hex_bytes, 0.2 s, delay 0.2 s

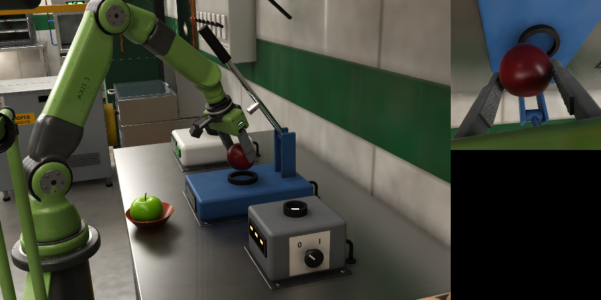R 25 402 1180, 33 91 25, -61 0 80, 68. Camera 544, -1 31 95, 100 4 0

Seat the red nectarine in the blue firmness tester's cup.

8038118017F37F87E85CA
